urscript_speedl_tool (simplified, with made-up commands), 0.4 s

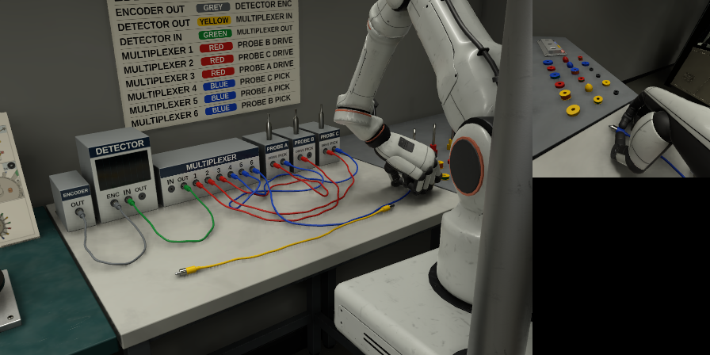R 369 485 1207, 17 92 37, 91 0 -42, 0, tips 25 50 154, 26 78 156, 9 62 96, -14 57 85, -30 57 77. Base. Camera 482, -2 34 94, 100 4 0

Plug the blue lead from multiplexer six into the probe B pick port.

speedl(in_tool([0.045, -0.058, -0.100, 0.19, -0.02, -0.30]), a=5)
rq_move(255)
set_thumb([0.000, 0.006, -0.001])
set_index([0.001, -0.005, -0.001])
set_middle([0.000, 0.000, -0.010])
set_ring([-0.002, 0.003, -0.008])
set_little([-0.001, 0.003, -0.007])
set_base([0.000, 0.000, 0.000])
